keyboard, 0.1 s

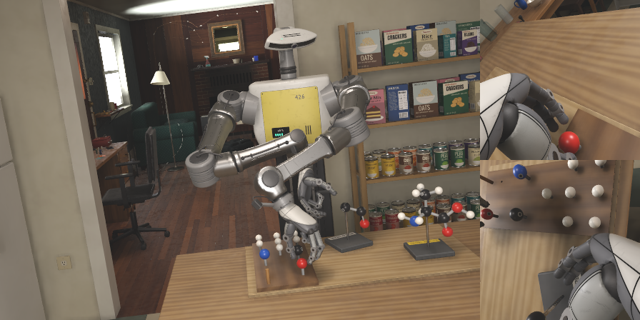R 222 502 1695, 65 37 -66, -56 82 -10, 60, tips 12 13 135, 26 89 136, 7 89 136, -11 43 71. L 105 571 1433, -9 99 5, -87 -10 49, 37, tips 14 -24 134, 25 -78 135, 6 -77 135, -11 -44 71. Base. Camera 648, -2 19 98, 99 12 0

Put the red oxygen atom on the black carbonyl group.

L> f1 x8 thumb 1 -3 0 index 0 2 0 middle 0 2 0
